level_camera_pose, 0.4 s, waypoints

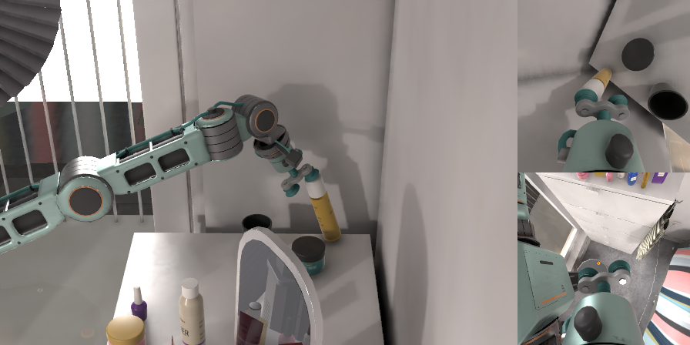R -671 852 767, 47 82 32, 55 1 -83, 40. L 72 945 1386, 47 87 12, -85 49 -21, 40. Camera 1091, -1 55 83, 100 1 0
R332713442547582532555501417040 L518736597547587512415549479040

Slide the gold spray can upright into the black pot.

L514738596538592509411539477000
